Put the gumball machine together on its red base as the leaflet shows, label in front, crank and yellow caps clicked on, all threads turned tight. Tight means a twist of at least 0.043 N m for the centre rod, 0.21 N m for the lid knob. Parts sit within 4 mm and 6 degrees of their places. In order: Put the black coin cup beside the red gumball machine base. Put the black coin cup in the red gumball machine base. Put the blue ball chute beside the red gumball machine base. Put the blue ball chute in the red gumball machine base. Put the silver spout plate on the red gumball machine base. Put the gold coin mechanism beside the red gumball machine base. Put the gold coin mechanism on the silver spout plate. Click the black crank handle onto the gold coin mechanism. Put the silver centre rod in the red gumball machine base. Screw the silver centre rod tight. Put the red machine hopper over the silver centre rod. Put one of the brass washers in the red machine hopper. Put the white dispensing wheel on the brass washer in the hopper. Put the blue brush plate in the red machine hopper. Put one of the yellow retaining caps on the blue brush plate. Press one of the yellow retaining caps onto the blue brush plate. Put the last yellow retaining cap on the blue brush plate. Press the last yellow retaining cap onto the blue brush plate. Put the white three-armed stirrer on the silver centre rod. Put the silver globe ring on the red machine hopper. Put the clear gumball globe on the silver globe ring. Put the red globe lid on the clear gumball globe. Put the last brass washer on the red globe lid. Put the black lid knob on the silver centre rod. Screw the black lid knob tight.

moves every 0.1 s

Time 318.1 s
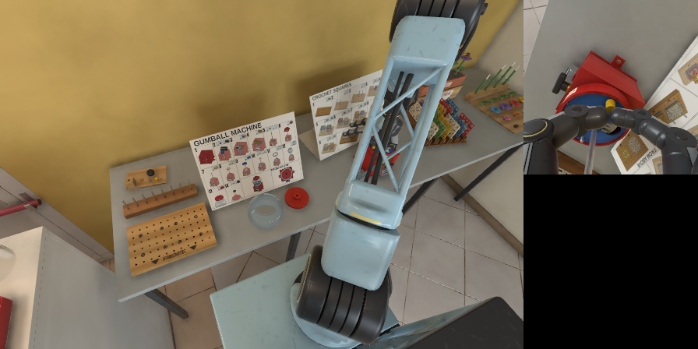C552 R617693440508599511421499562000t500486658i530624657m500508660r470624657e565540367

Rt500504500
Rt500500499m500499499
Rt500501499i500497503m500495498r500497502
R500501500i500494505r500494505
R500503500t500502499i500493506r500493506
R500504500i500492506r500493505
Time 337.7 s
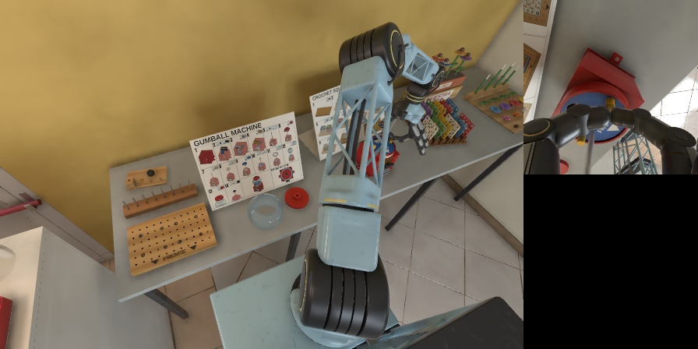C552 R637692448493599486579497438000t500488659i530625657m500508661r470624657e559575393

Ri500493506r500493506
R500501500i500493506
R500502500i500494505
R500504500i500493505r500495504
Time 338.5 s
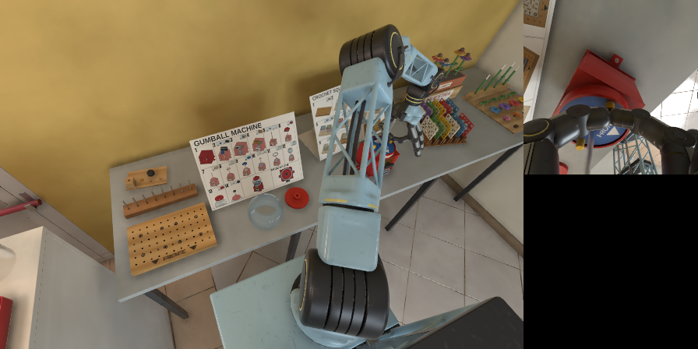C552 R637694448493599486579497438000t500488657i530612667m500507659r470613666e560576394

R499506499t500505498i500492505m500492496r500495503
Ri500492505r500492505
R499502499t500504499i500492505r500492505
R499498499i500492504r500492505
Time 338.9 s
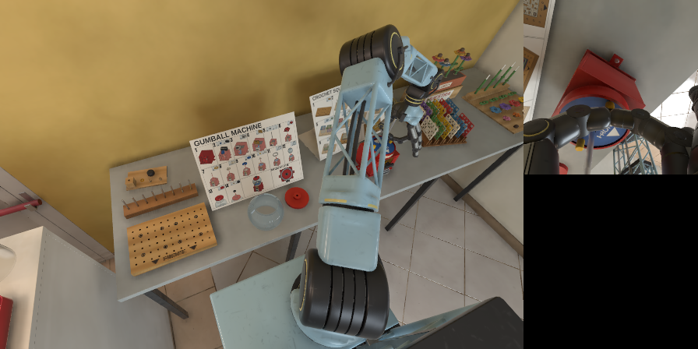C552 R637695448493599486579497438000t500489656i530604672m500507659r470606671e560576394

R499496500i500493503r500492504
R500496500i500495502
R500498500i500497502r500495502
Ri500498501r500496502
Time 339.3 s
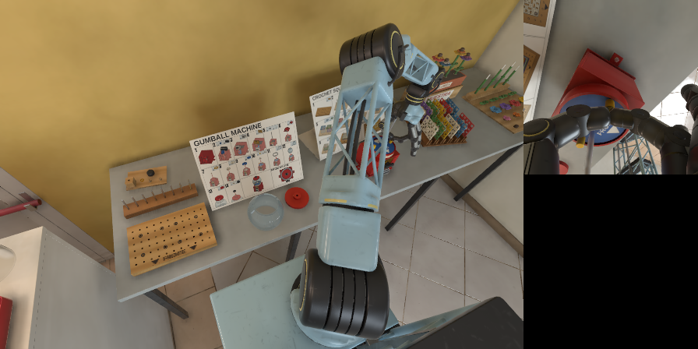C552 R637694448493599486579497438000t500488657i530596676m500507659r470598675e559575393

Ri500498501
R500491500t500503498i500502499m500495497r500501500
R500477500t500498500i500514493m500502499r500513493
R500461500t500491501i500524486m500510500r500520488
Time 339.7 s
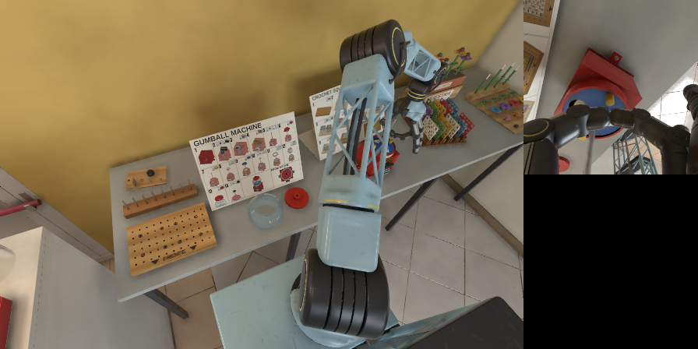C552 R637688448493599486579497438000t500487657i530603672m500508659r470603673e559573392

R499450499t500490501i500521486m500513501r500519488
R500444500i500517487r500516489
R500443500i500505495r500511491e495478489
R501447500i500508493m500502500r500507494e497483491
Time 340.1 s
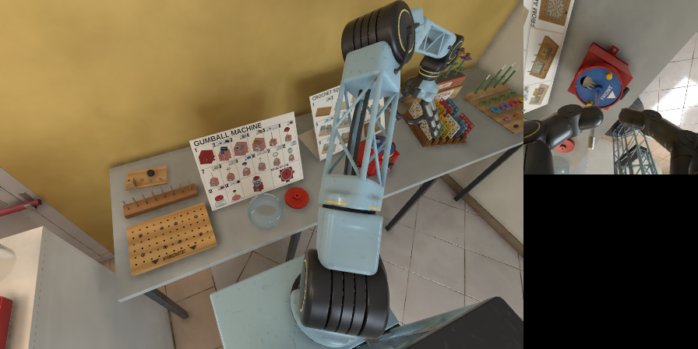C552 R637665448493599486579497438018t500479658i530621660m500520660r470622659e557563388

R500453500i500504496
R500466500t500499500
R500483500
hold
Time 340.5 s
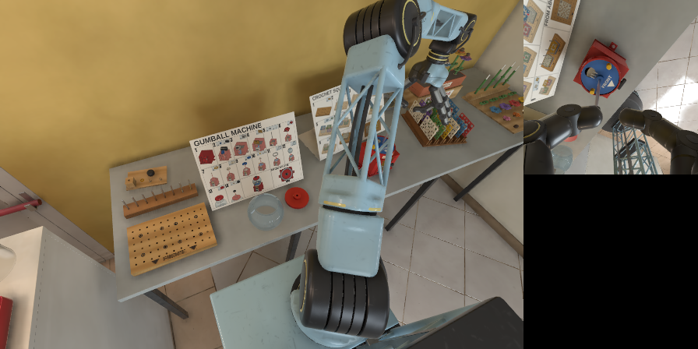C552 R637653448493599486579497438019t500478658i530625657m500520660r470625657e556558385

R500501500
hold
hold
Ri500499501r500499500
Rt500510505i500491508m500495503r500489509
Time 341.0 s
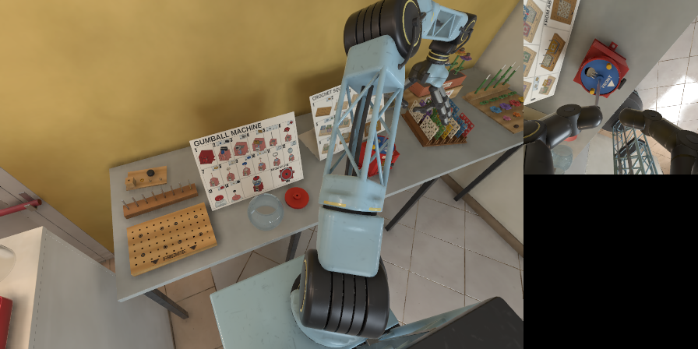C552 R637653448493599486579497438019t500478658i530625657m500520660r470624657e556558385

Rt500531511i500453528m500495518r500451528
Rt500551507i500415533m500493526r500416532
Rt500561493i500404523m500496522r500406522
Rt500546488i500433508m500493510r500435507
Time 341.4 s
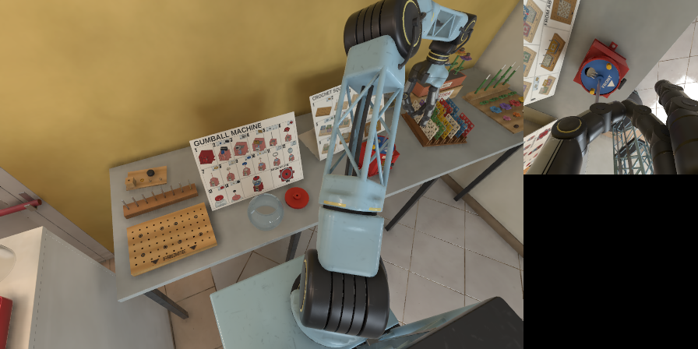C552 R637654448493599486579497438000t500514674i530552690m500527688r470551690e556558385

hold
Rt500519487i500486498m500486500r500487499
Rt500510492i500488495m500476495r500488495
Rt500499496i500487482m500469481r500486482
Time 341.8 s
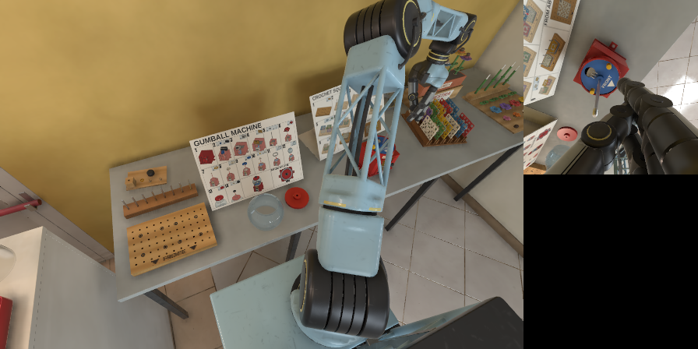C552 R637653448493599486579497438000t500523674i530514689m500539692r470515689e556558385

Rt500485499i500491460m500472459r500490459
Rt500475502i500505451m500478447r500505451
Rt500474504i500512463m500482457r500512463
Rt500476508i500511485m500482464r500511485
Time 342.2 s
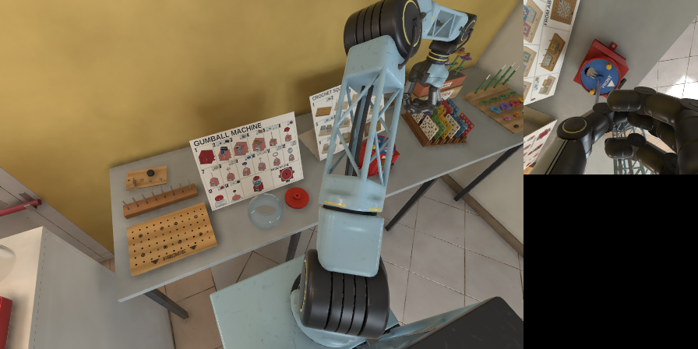C552 R637653448493599486579497438000t500506673i530508638m500521649r470508638e556558385

Rt500490502i500506497r500506497
Rt500498499i500503497m500500494r500503497
R497499500t500501500m500499497r500502497
R486495503t500502500m500498498
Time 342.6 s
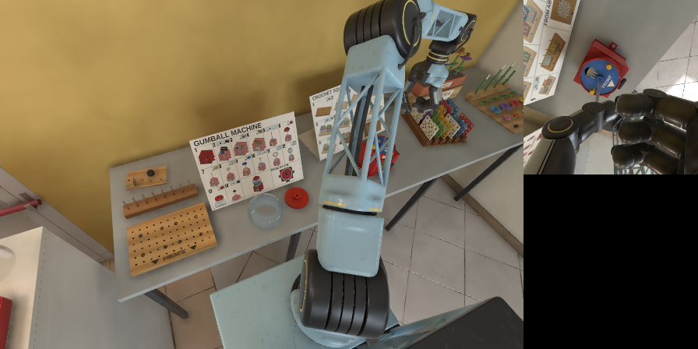C552 R637653448493599486579497438000t500498674i530514633m500517634r470514633e556558385

R471489506t500502500
R455486509t500501501
R445486511t500500502m500499499
R439489514
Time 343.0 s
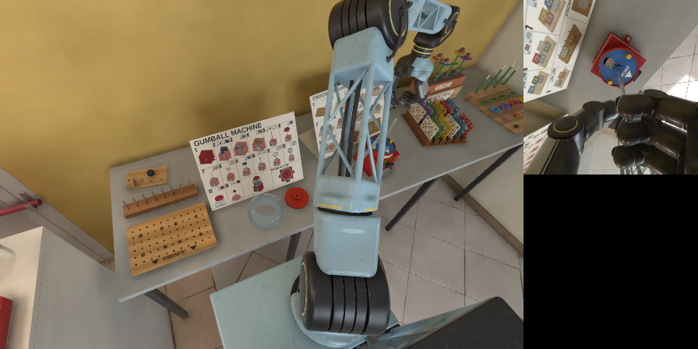C552 R621649451493599486579497438000t500500675i530514632m500516633r470514632e545552383

R437492516500501499500m500499499
R437495519501503497500m500499499
R437497520503505495500t500501500e452493494
R437499522504506494500
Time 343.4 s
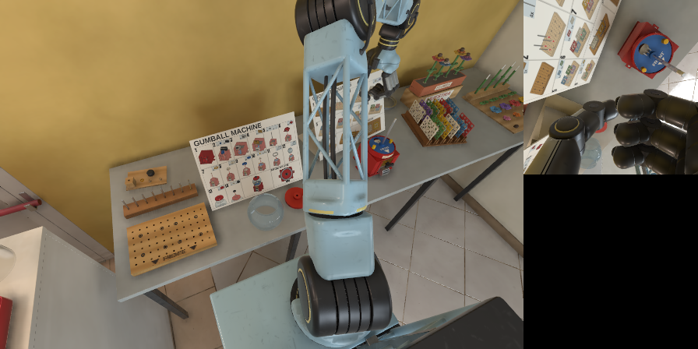C552 R595646459497599489576495435000t500499676i530514632m500515632r470514632e527547380

R436501523504507493500
R438503524504507493500
R439504525505507493500
R439506525505506493500
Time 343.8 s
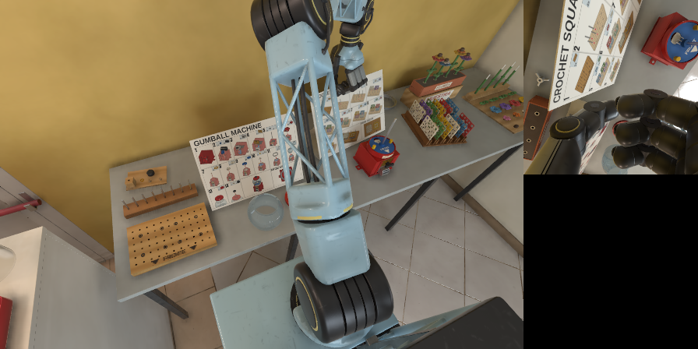C552 R570647469506600495568492427000t500500676i530514632m500515632r470514632e508548377

R438508525505506493500
R440511526505507494500
R441515526506507494500
R444521526506507494500
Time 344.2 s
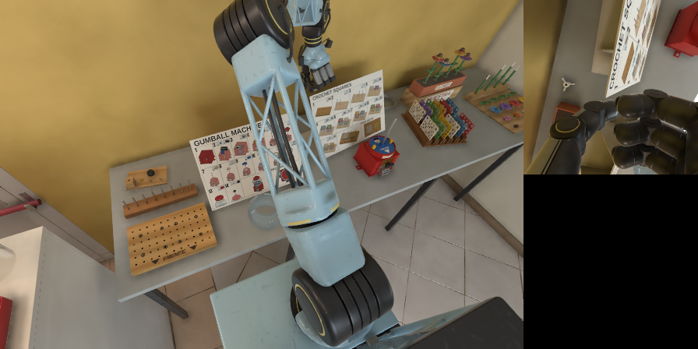C552 R545651480515599501560492421000t500500676i530514632m500515632r470514632e491554376

R446528525506506494500
R455539523506506494500
R465550520507506494500e466540507
R477558516507507494500e470543508
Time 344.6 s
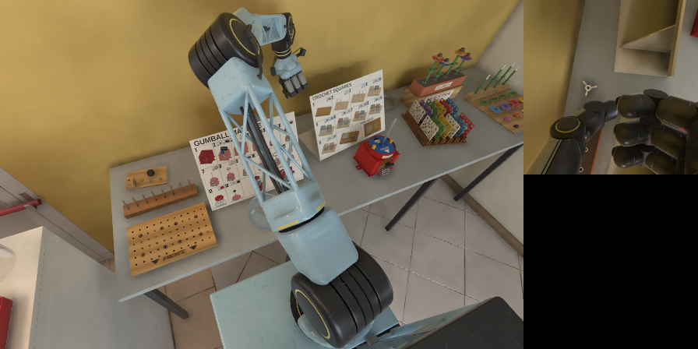C552 R526666490524597507552494415000t500500676i530514632m500515632r470514632e477568379

R485561513507506495500e476543509
R492557512505504497500
R495552510
R496547510
